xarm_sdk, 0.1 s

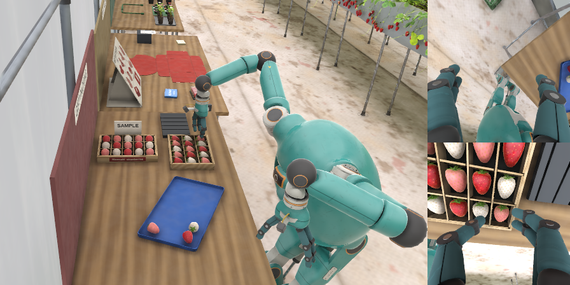R 315 -507 71, 0 -1 -100, 1 -100 1, 46, tips 0 -32 146, 12 30 147, -12 31 147. L 376 412 225, 0 0 -100, 59 -81 0, 126, tips 0 75 145, 12 -74 147, -12 -74 147. Camera 905 1157 1027, -32 -81 -50, -94 32 8
right.set_servo_cartesian([315.1, -506.7, 70.9, 179.6, 0.1, 0.5])
right.set_gripper_position(307)
right.move_thumb(0.0, -32.3, 146.0)
right.move_index(11.5, 30.1, 147.4)
right.move_middle(-11.5, 30.6, 146.9)
left.set_servo_cartesian([376.5, 412.1, 225.3, 179.8, 0.1, 36.4])
left.set_gripper_position(850)
left.move_thumb(0.0, 75.1, 145.4)
left.move_index(11.5, -74.0, 146.6)
left.move_middle(-11.5, -74.0, 146.6)

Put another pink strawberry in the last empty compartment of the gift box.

right.set_servo_cartesian([338.1, -487.4, 103.9, 179.6, 0.1, -2.5])
right.set_gripper_position(618)
right.move_thumb(0.0, -57.3, 145.0)
right.move_index(11.5, 56.1, 146.4)
right.move_middle(-11.5, 56.6, 145.9)
left.set_servo_cartesian([376.4, 412.2, 225.7, 179.9, 0.1, 36.3])
